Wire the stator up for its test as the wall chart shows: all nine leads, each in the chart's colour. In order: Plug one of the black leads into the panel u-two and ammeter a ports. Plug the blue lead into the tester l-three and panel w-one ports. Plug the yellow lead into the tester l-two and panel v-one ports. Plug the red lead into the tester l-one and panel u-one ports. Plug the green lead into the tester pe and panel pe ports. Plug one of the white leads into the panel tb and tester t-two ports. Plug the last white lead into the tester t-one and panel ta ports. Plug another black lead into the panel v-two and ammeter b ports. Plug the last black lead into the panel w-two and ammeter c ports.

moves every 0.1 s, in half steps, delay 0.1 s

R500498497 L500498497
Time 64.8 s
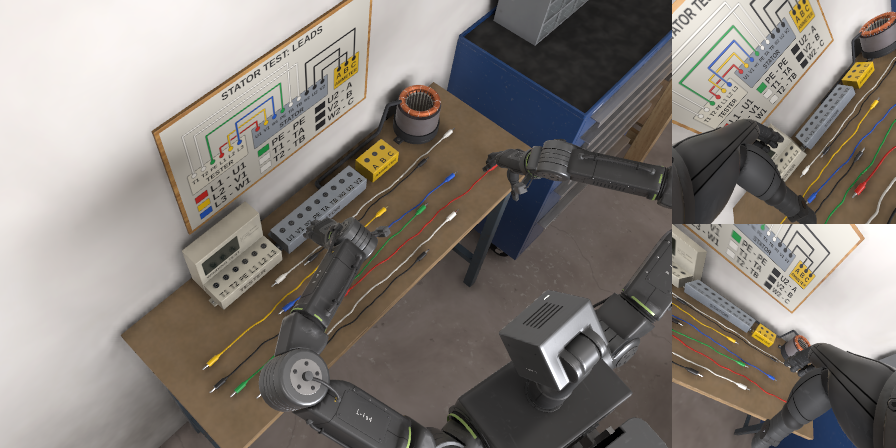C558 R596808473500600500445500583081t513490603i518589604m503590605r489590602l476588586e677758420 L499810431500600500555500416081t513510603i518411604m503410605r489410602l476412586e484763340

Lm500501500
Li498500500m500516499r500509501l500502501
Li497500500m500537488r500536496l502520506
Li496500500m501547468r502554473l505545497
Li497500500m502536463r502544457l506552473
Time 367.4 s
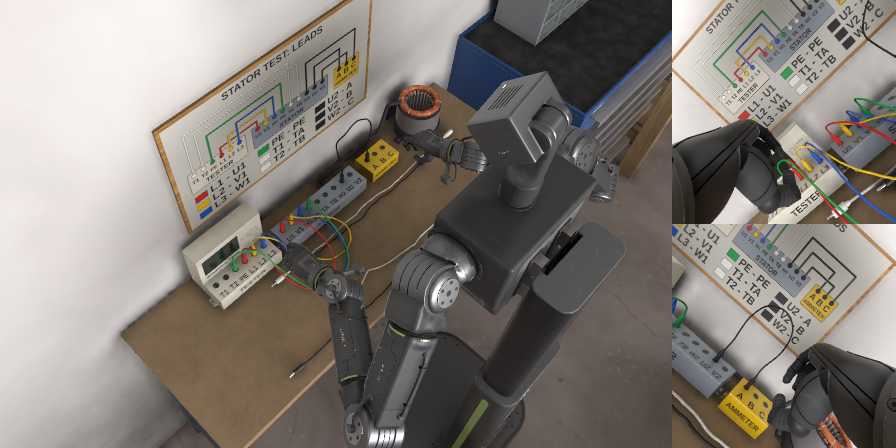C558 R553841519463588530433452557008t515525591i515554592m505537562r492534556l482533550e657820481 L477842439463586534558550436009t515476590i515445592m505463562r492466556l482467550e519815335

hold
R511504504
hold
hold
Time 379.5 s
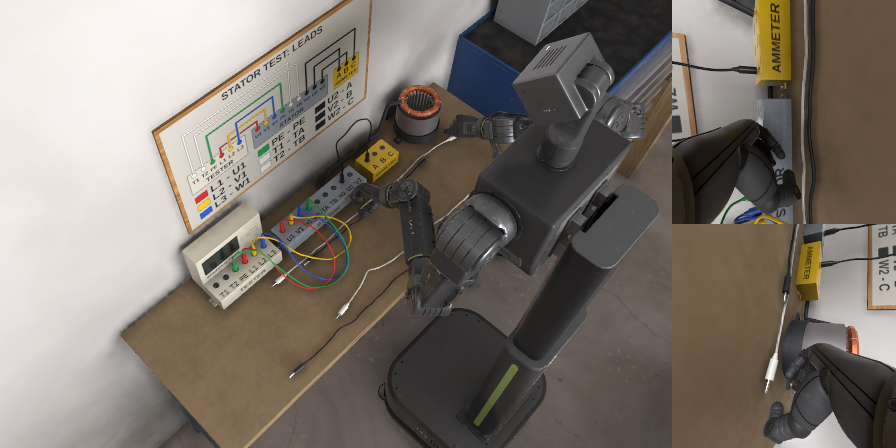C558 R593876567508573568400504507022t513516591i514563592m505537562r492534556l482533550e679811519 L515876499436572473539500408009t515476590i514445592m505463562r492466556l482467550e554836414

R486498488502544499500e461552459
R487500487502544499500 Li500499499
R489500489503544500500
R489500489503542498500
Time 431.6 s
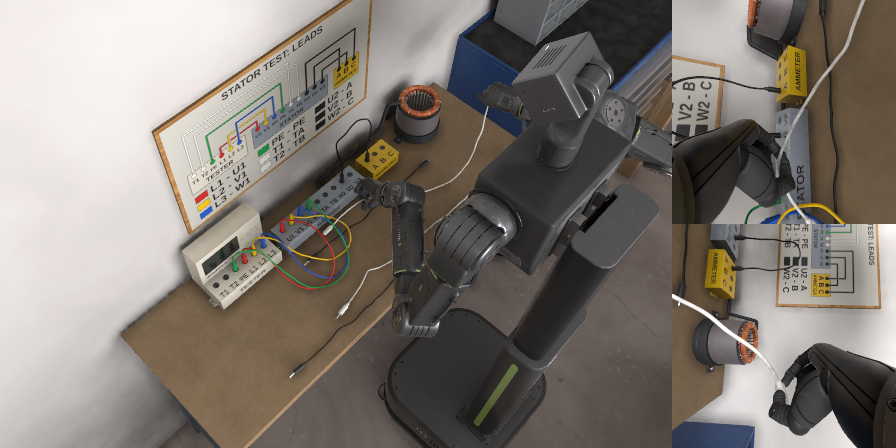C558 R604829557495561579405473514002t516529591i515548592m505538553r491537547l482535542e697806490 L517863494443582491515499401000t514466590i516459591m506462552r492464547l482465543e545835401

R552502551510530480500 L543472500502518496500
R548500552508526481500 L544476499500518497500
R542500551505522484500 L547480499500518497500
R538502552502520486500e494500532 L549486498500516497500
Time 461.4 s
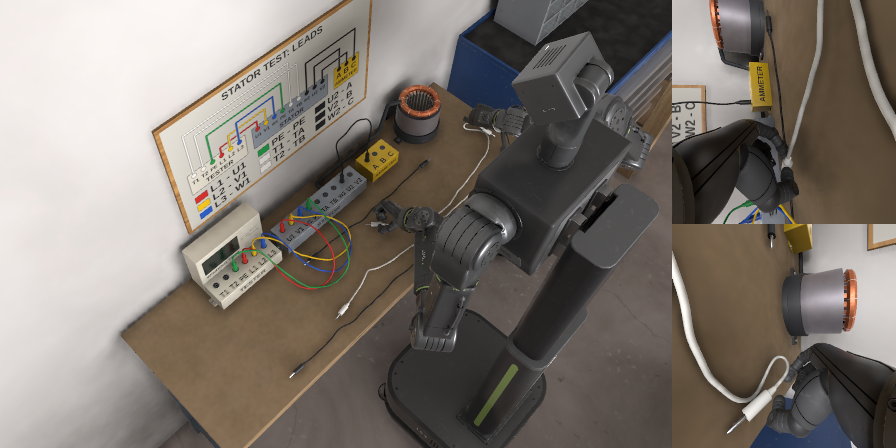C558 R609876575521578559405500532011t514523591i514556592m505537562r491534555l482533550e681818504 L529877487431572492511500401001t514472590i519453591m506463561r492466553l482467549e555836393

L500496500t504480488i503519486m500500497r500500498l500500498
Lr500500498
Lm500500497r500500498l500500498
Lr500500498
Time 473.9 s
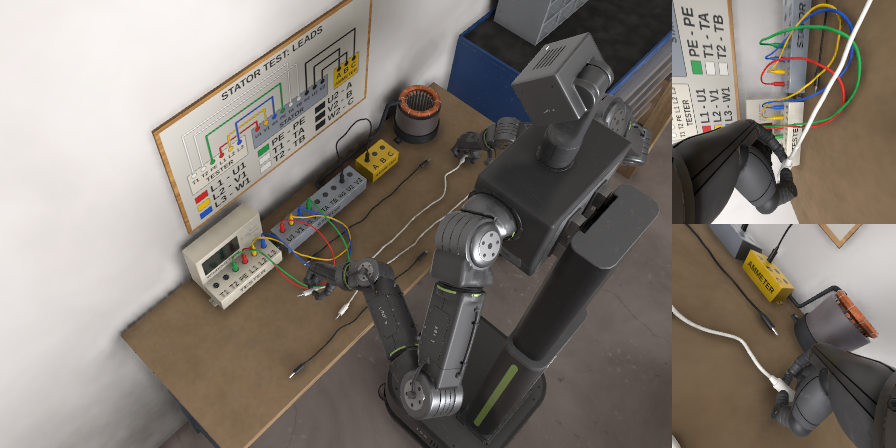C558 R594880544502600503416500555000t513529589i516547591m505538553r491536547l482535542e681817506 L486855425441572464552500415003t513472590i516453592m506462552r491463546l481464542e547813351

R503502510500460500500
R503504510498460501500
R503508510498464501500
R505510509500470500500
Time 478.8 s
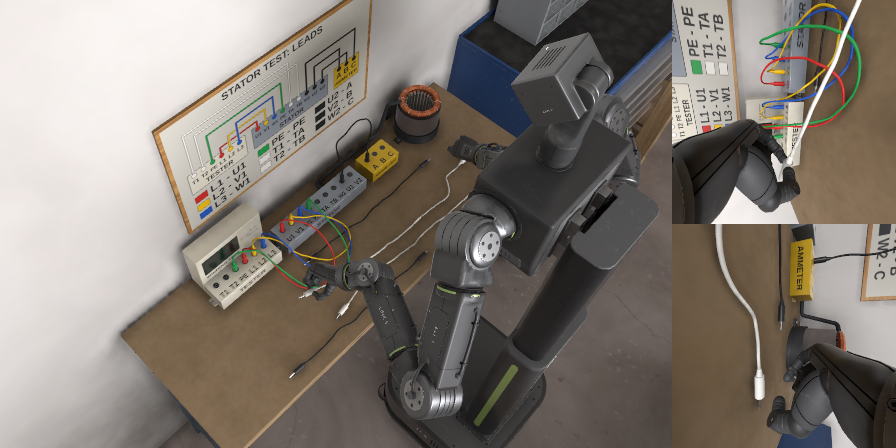C558 R594874546526573563408500538012t514522590i515556592m505536562r491533556l482533550e675824494 L485855425441572464552500415003t516473591i515453592m506462552r491463547l481465543e547813351

hold
hold
hold
R499510496500514500500
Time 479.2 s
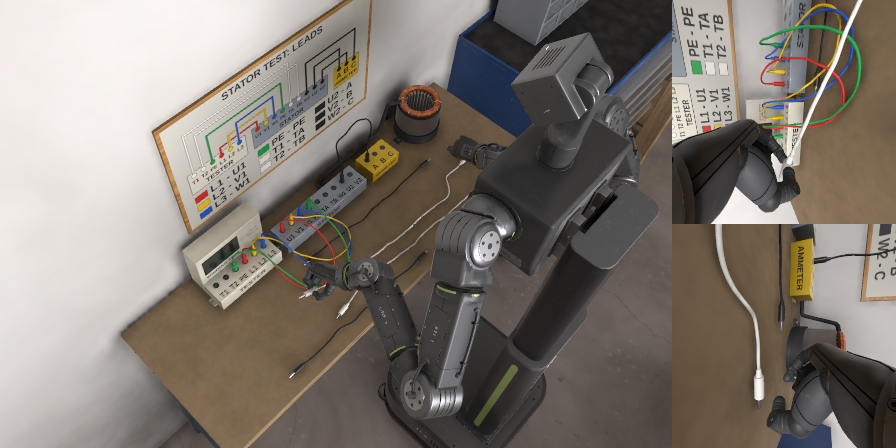C558 R594874546526573564408500538012t514522590i515556592m505536562r491533556l482533550e675825494 L486855425441572464552500415003t516473591i515453592m506462552r491463547l481465543e547813351

R498520491500526500500
R496528488500534500500
R496528488500534500500
R495528491500526500500
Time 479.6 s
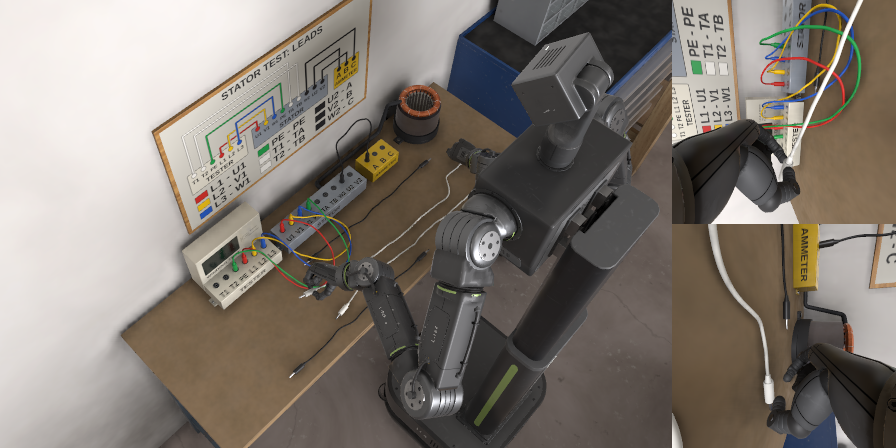C558 R594877545534573560413500550012t514522590i515556592m505536562r491533556l482533550e670828489 L486855425441572464552500415003t516473591i515453592m506462552r491463547l481465543e547813351

R498524494
R500516497
hold
hold
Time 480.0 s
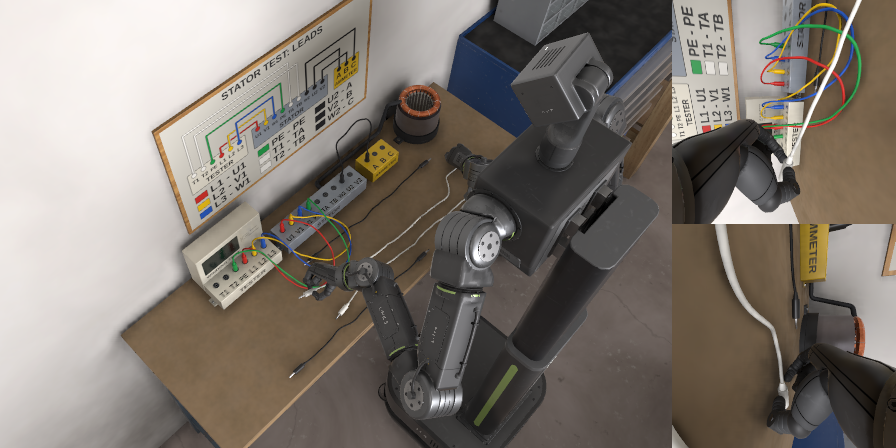C558 R594882544541573555420500559012t514522590i514556592m505536562r491533556l482533550e664831484 L485855425441572464552500415003t516473591i515453592m506462552r491463547l481465543e547813351

Rt501500500
Rt501503500i500497500
R501500502t501505500i501495500
R503496500
Ri501495500
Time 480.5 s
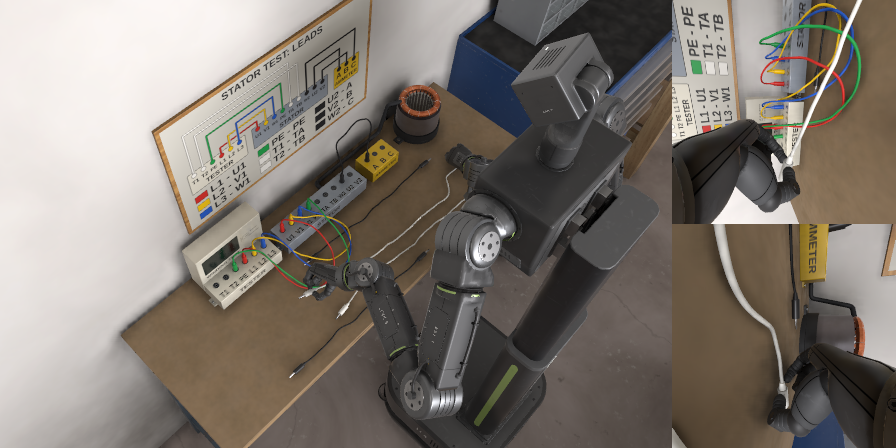C558 R594882544541573555420500559008t514525590i515554592m505536562r491533556l482533550e664831485 L485855425441572464552500415003t516473591i515453592m506462552r491463547l481465543e547813351

R503496500i500495500
R501490502t500501500i500495500
R500482500t500502500i500495500
R498472497t501506496i502492495m500500499r500500499l500500499
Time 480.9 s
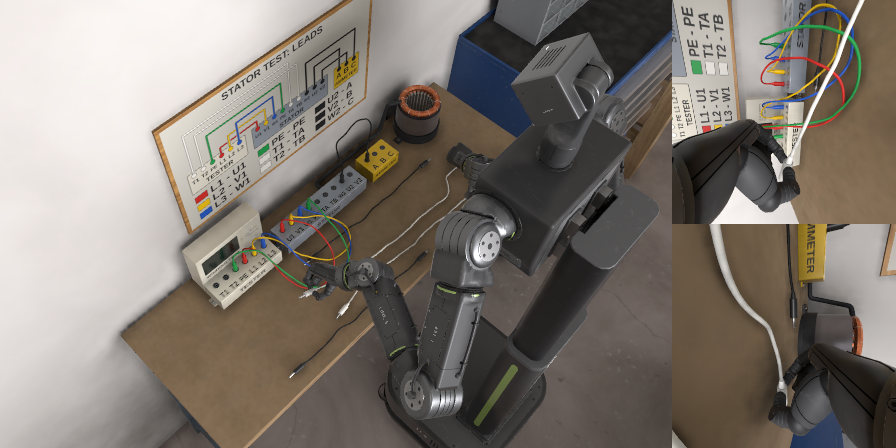C558 R594880544541573555419500559003t515527591i515549592m505536562r491533556l482533550e665831485 L486855425441572464552500415003t516473591i515453592m506462552r491463547l481465543e547813351

R495466494t502516490i503485489m500500498r500500497l500500498
R495474494t503522484i505481483m500500497l501500498 Lt499488493
Rt503522485l501501498
Rt503524484i504479484m500500497r500500498l501501498
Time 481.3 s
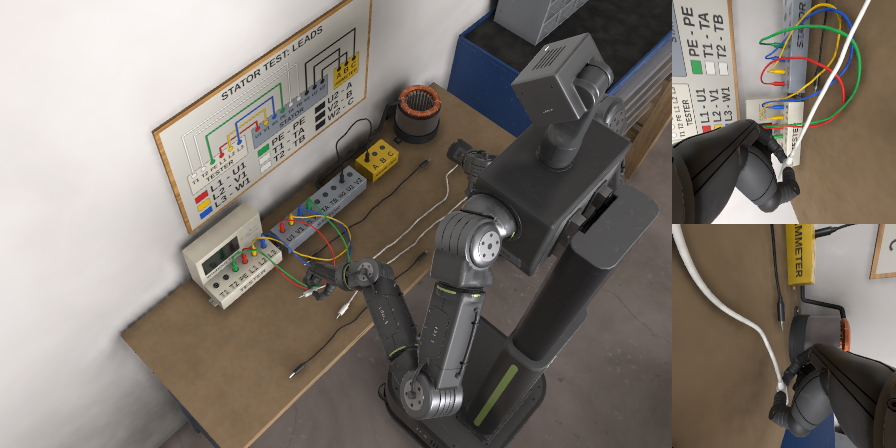C558 R593876543541573555419500559002t515527590i516548591m505536560r491533553l482533548e665831484 L485855425441572464552500415003t515472591i515453592m506462552r491463547l481465543e547813351

Rr500500498
R503500500t503524483m500500497r500500498l500500498
hold
R498496497501498502500i505478482m500500497r500500498l500500498 L500498500502498499500
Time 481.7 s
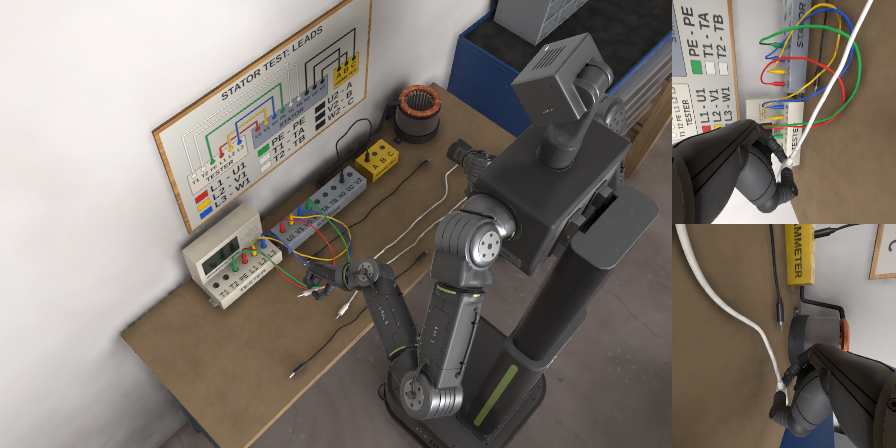C558 R593875543541573555419500559002t515528591i516548592m505536557r492533552l482534546e665831484 L485855425441572464552500415003t514472590i515452592m506462552r491463547l481465543e547813351

R477482477500488510500 L492488503512492496500
R453468453502478519500 L481476505522486493500
R437458438501470524500m500501498r500501498l500501499 L473468508529482492500
R433456433501466527500 L471466508533482490500
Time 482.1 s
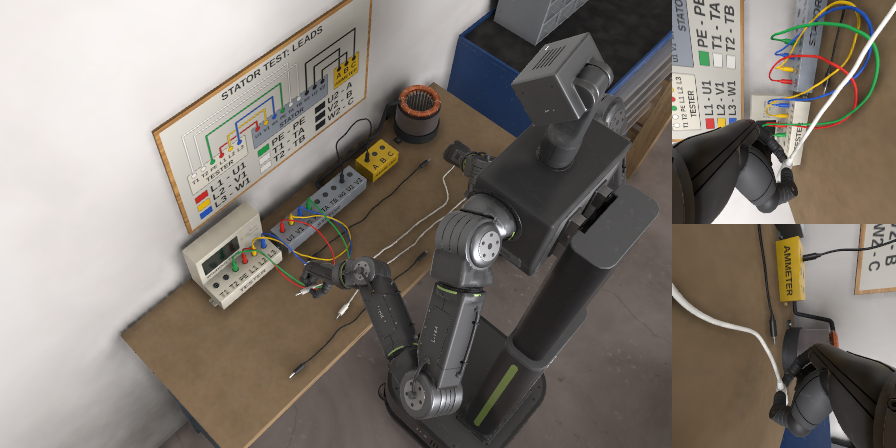C558 R587872538531575559415494552002t515528591i516547592m505536554r492533550l482534544e666831483 L483852426445577468557506418003t513472590i515452592m506462552r491463547l481465543e547813351

R433456433501464527500e512494503 L471468508533480490500
R431456434499464528500e509496508 L471468508533480490500
R433454436499466528500e503498508 L470468510531480491500
R430454435499466528500t503524482r500501499l500500499e498500507 L467468510534480492500
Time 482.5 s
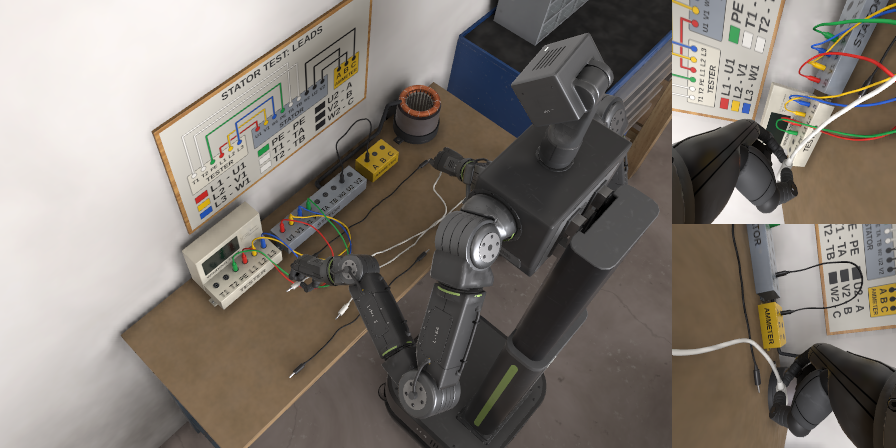C558 R574864526505577563408479533002t515528591i516547592m505537553r492534548l482535544e668830483 L478847428454586478567518428003t513472590i515452592m506462552r491463547l481465543e547814353

R429456434494466528500e489504511 L465470510533480490500
R426456433488466527500e481508517 L460470511533480490500
R425458436477470523500e468512524 L459472512531480491500
R426460441470474520500e458514530 L455474514533480490500
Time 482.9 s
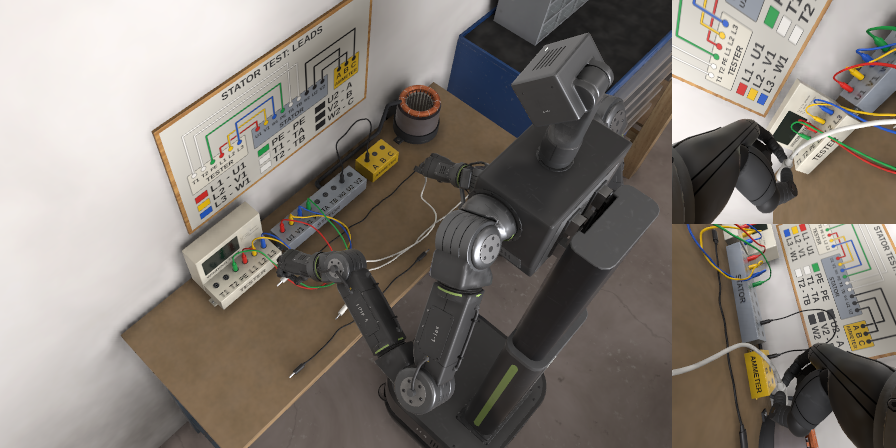C558 R560856514479579558408464516002t515528591i516547592m505537553r492535547l482535543e666831484 L471842430462592491577526442003t513472590i515452592m506462552r491463547l481465543e545817356

R428462447464478515500 L454476515533480490500
R431464450463478514500 L451476515533480490500
R432466449461478512500 L449476516531480488500
R432468449460480511500 L448476515531480488500
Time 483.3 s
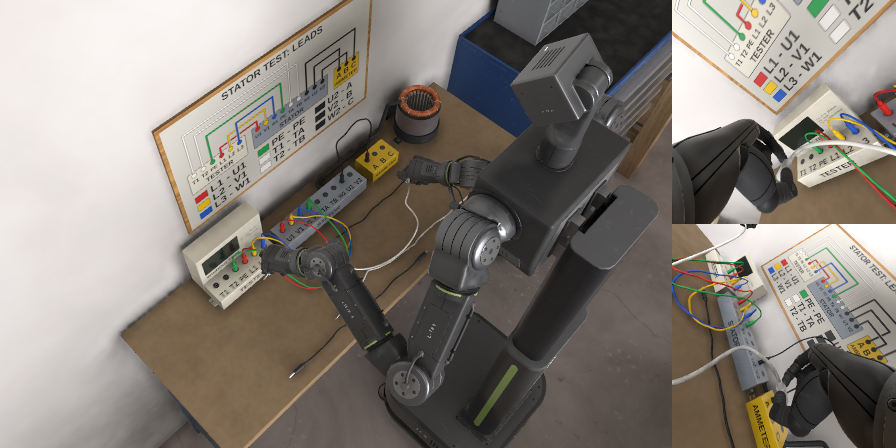C558 R546849503465586537410459511002t515528591i516547592m505537553r492535547l482535543e657834489 L463838433469595506585531458003t513472590i515452592m506462552r491463547l481465543e541820362

R434468450460480511500 L448478515531482488500t503489494i502511493
R434468450460480511500 L450480514533480490500
R434468450460480511500 L451480515533480490500
R433468456459480509500 L455482514531480488500t503487493i501513491e475508537
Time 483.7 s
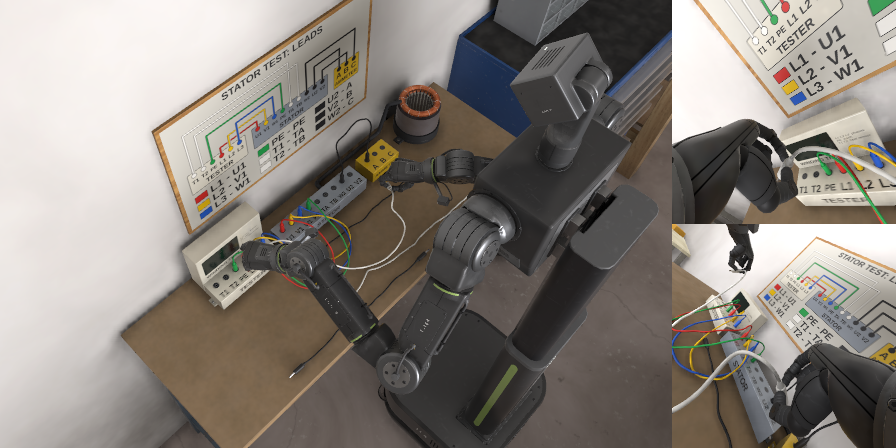C558 R533844493457589511411456511002t515528591i516547592m505537553r492535547l482535543e646835494 L453834437475594522592530475002t514472590i518453592m506462552r491463547l481465543e536823369

R432470467458482507500 L457486513531480488500i500513491
R430470478457486503500e425490540 L459490509531480488500t502489495i500511493
R429472497458488497500e419480562 L462494507531480488500t502488494
R428474515458492492500e416468575 L465496507531480488500
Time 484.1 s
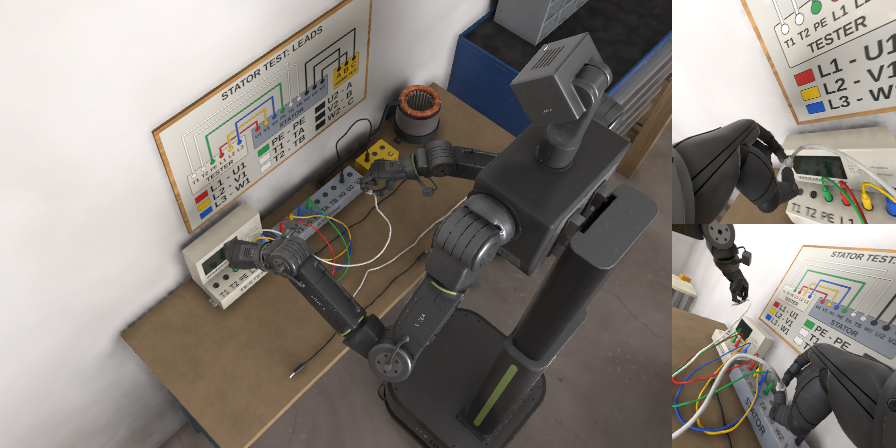C558 R520839487454587483411456514002t515528591i516547592m505537553r492535547l482535543e633835499 L445832439479590537596526493003t515472590i516453592m506462552r491463547l481465543e532825376

R430476534459494486500e416454588 L468500507530480487500
R433478547458496482500e418448581 L471504505530480487500
R435478553460496481500e421444571 L472510504530480487500
R435480553461498479500e423438564 L474516505531480488500
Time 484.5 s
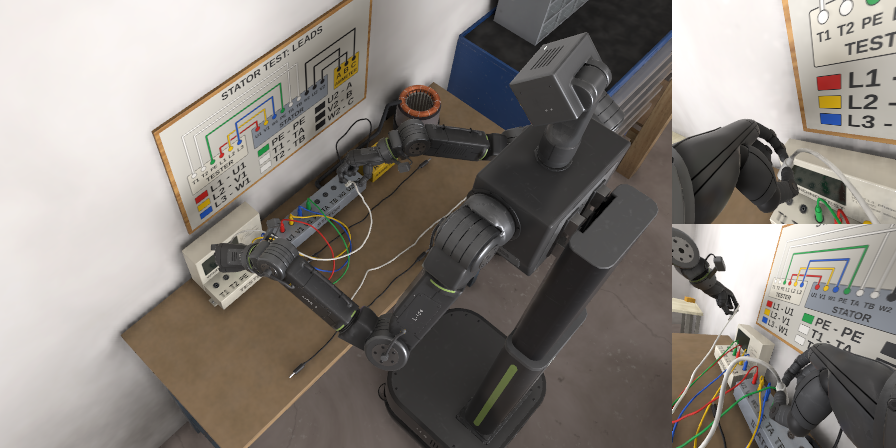C558 R507836492463584460407468520002t515528591i516547592m505537553r492535547l482535543e619828513 L438832441481584552598517509002t515472590i517453592m506462552r491463547l481465543e530827383

R438490551461500479500e427440549 L475528507530480487500
R444504548463500478500 L477542510530480487500
R456532541464500477500 L481558512524482489500
R467554533469500476500 L486568511519486493500t503486493i501514491
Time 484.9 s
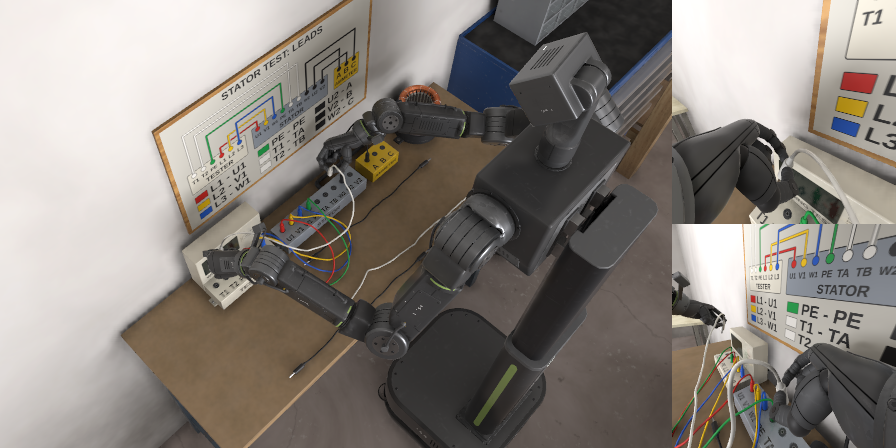C558 R496835500474576440404487524002t515528591i516547592m505537553r492535547l482535543e606818522 L433838443481574565597505523002t515472590i517453592m506462552r491463547l481465543e531829389

R483566521478502482500 L493566508512492496500t503484491i501516489
R493560511487502490500 L500558503506496498500t504482489i503518487
R501540504 L503536500t504479487i504519485
Lt504478486i505520484
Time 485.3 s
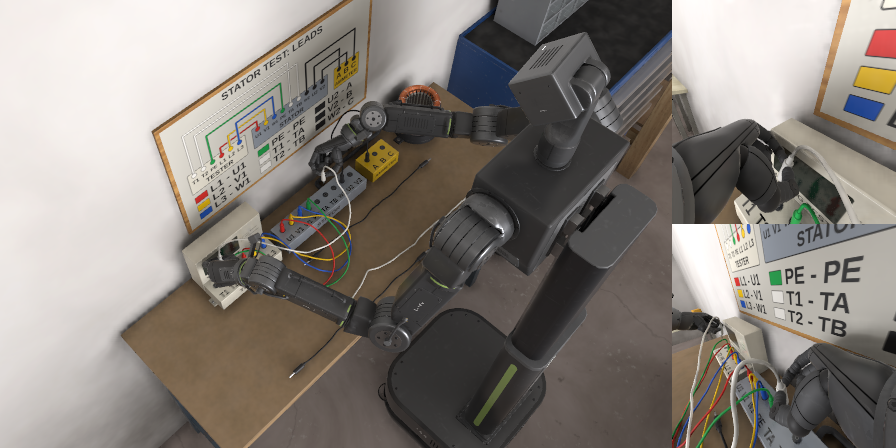C558 R493846503482569430403500525002t515528591i516547592m505537553r492535547l482535543e598815519 L431850445480570569596500528003t515472591i516453592m506462552r491463547l481465543e533831394

Lt503478485
hold
hold
hold
